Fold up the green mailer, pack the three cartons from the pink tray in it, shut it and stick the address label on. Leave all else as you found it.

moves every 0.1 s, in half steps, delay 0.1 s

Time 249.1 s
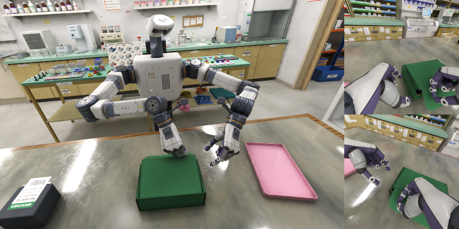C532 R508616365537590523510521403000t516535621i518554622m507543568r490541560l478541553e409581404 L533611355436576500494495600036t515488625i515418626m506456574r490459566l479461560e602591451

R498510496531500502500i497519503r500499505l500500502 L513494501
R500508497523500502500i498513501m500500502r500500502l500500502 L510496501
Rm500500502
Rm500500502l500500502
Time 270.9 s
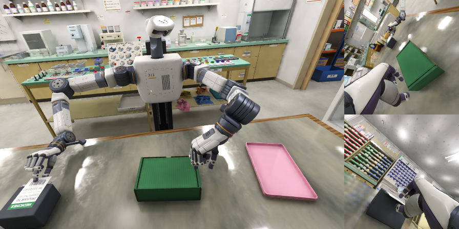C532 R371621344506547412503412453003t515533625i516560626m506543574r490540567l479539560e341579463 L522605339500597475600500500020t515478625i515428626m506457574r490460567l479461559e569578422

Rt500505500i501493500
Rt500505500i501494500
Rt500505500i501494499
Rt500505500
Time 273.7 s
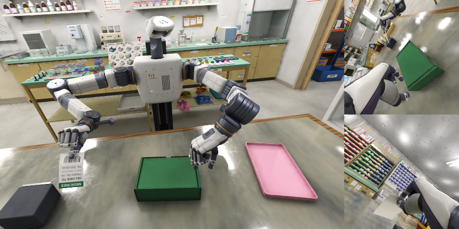C532 R416596348504547412502412453000t515542623i517551626m506544563r490543556l478542551e346578449 L522605339500597475600500500020t515478625i515428626m506457574r490460567l479461559e569578422

R613498514500502500500
R613496514e566512411
R616498514500502500500e574506408
R616496514e586508410
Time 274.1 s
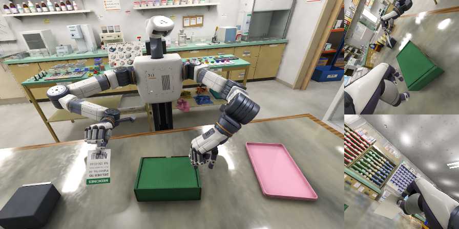C532 R439595351503547412501412453000t515542623i517551626m506544563r490543556l478542551e359580431 L522605339500597475600500500020t515478625i515428626m506457574r490460567l479461559e569578422

R616498514500502500500t504517493e591514416
R616498514e599518423
R616498514500502500500e607516428
R615496513e610510437
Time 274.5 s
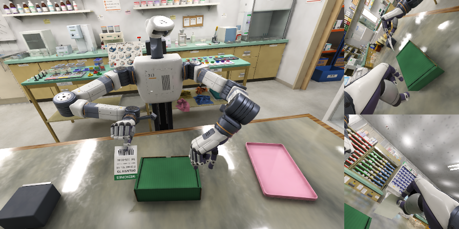C532 R461595353502547412501412453000t516542623i517551626m506544563r490543556l478542551e378583415 L522605339500597475600500500020t515478625i515428626m506457574r490460567l479461559e569578422

R613496514500502500500e615512447
R613496514e614514456
R609498513500502500500e614512465
R587498511e591506477
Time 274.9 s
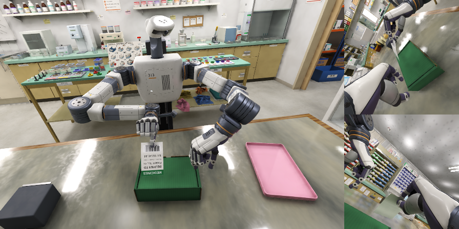C532 R481594355501547412500412453000t516542623i517551626m506544563r490543556l478542551e394585407 L522605339500597475600500500020t515478625i515428626m506457574r490460567l479461559e569578422

R561498509
R530498504
hold
hold
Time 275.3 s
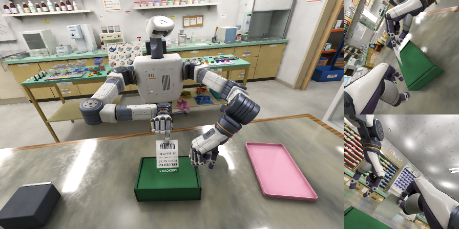C532 R492594357501547412500412453000t516542623i517551626m506544563r490543556l478542551e409586404 L522605339500597475600500500020t515478625i515428626m506457574r490460567l479461559e569578422

hold
hold
R500506492 L499502499
R500512480 L493502496503500500500
R499524466 L484506493506500500500
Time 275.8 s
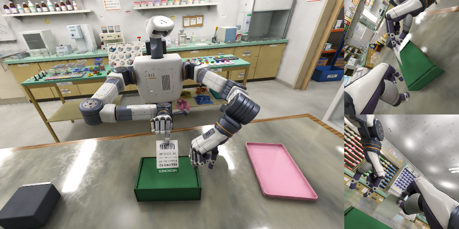C532 R492594356501547412500412453000t516542623i517551626m506544563r490543556l478542551e408587404 L522605339500597475600500500020t515478625i515428626m506457574r490460567l479461559e569578422

R499532460 L476508493508498500500
R499540475e500516503 L464512494508498500500
R501540496e503516503 L457514492508500500500
R502540516e503518503 L448516494508500500500
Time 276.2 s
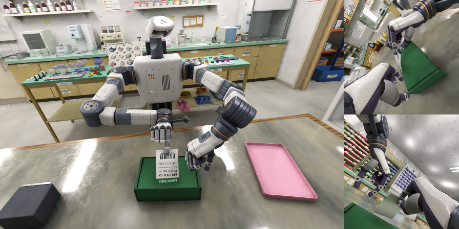C532 R492601350501547412500412453000t516542623i517551626m506544563r490543556l478542551e408590405 L516607338500598480600500501020t515478625i515428626m506457574r490460567l479461559e562577419

R499540524e504522504 L443516496508500500500
R498536526e502520504 L440518496506500500500
R499532521 L442516497504500501500
R500530520 L442518500503500500500
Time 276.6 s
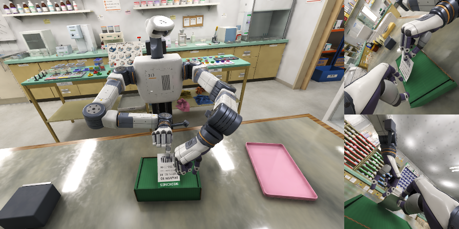C532 R491608354501547412500412453000t516542623i517551626m506544563r490543556l478542551e409594405 L505610337500599485600500500020t515478625i515428626m506457574r490460567l479461559e553577416

R500526517 L445516500503500500500
R500522514 L456514500
R500512508 L470508499
R502506504 L486504500
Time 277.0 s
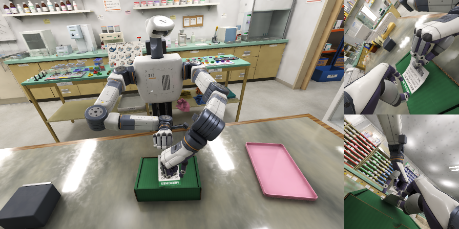C532 R491613357501547412500412453000t516542623i517551626m506544563r490543556l478542551e409597406 L496613337500599487600500500020t515478625i515428626m506457574r490460567l479461559e546578415

hold
hold
hold
R500500500500504497500 L497502500
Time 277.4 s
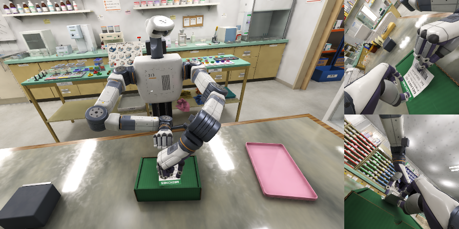C532 R492614357501547412500412453000t516542623i517551626m506544563r490543556l478542551e410597406 L494614337500599487600500500020t515478625i515428626m506457574r490460567l479461559e546578415

R500500500500508494500 L494502500
R500500500500512492500 L492502500
R500500500501514490500 L492504500501502499500
R500500500501512490500 L493510502
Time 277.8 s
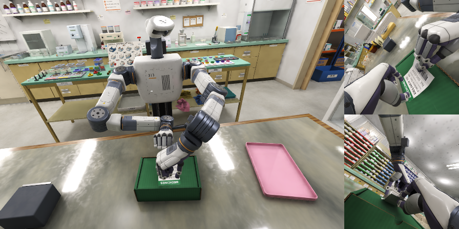C532 R492614357498547412495412453000t516542623i517551626m506544563r490543556l478542551e412598406 L494614337500599487600500500020t515478625i515428626m506457574r490460567l479461559e546578415

R500500500500510492500 L493518502
R499500499e510498498 L496530502
L497534500
L500524500
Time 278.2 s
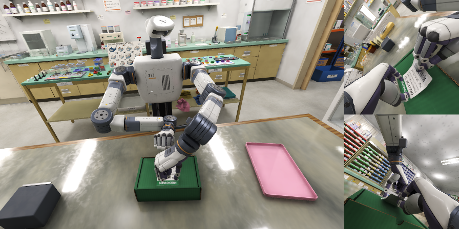C532 R491614357495547412487412454000t516542623i517551626m506544563r490543556l478542551e415600407 L492617338500599487600499499020t515478625i515428626m506457574r490460567l479461559e544580415

L501520499500500500500
R500502500501500499500 Lt500499500
Lt500499499
Li499499500
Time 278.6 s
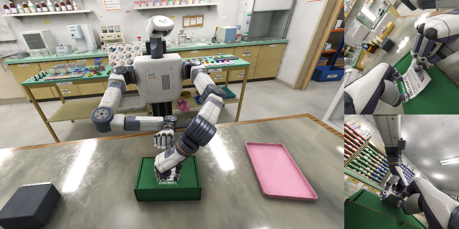C532 R491613358495547412486412454000t516542623i517551625m506544563r490543556l478542551e415600406 L492618338500599486600500499021t515478625i515429625m506457574r490460567l479461559e544581415

Rt502509497i501489496
Rt500499500i500499500 Lt500498500
Rt500498500i500502500 Lt500496500i500503500r500500499
Rt500496500i500504500 Lt501491499i501508499m500500497r500500497l500500498
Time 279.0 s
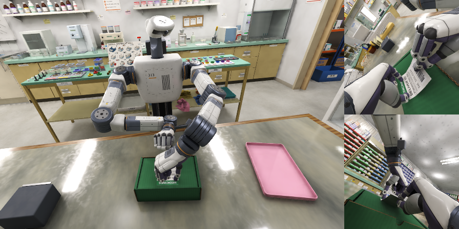C532 R491613358495547412486412454000t515540624i517551626m506544563r490543556l478542551e415600406 L492618338499599486600500499021t515479624i515429625m506457574r490460567l479461559e545581415

Rt500490500i499514500m500499503r500499502l500499501 Lt502486497i502513497
Rt500488500i498518500m500500506r500497503l501498505 Lm500500497r500500497l501500497
Rt500488500i498515500m500498507r500499505l500499503 Lt501494499i501507499m500500497r500500497
Rt500491500i499504499m500500504r500499503l501498505 Lt500501501i500499501m500500497r500500497l501499497
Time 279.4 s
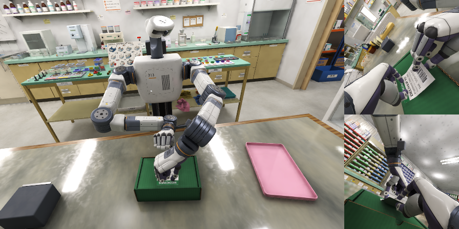C532 R491613358495547412486412454009t515529624i516564626m506544567r490541558l478541554e415600406 L492619338500599486600500499005t516468622i516439623m506457571r490460563l479461557e544581415

Rt500494500m500500502r500500502l500499504 Lt500504502m500500497r500500497
Rm500500502r500501504 Lt500505502i500496502m500500497
Rt501499500m500499503r500500504 L504506501t499506502i499495502r500499499l500499499
Rt501501500i500499500m500500502l501500501 L503486506t499507502i499494502m500500501r500499500l500500501
